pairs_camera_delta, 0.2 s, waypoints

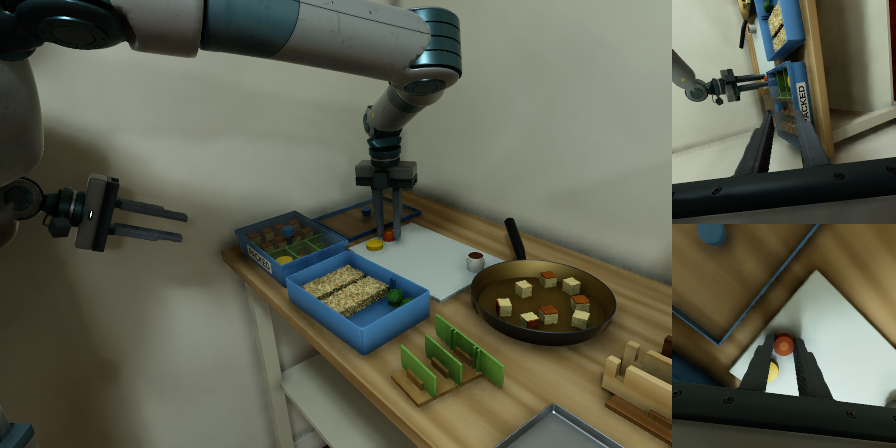R 123 18 1115, 9 91 41, 92 8 -38, 29. L -305 6 924, 85 19 49, -30 94 18, 30. Base. Camera 512, -9 -91 -41

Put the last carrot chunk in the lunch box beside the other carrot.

R: position x=-1 y=-4 z=-2 rotation rx=-0.1 ry=+0.0 rz=+0.0 grip=-3 | L: position x=+0 y=+0 z=+0 | base forward=+0 left=+0 turn_left=+0.0
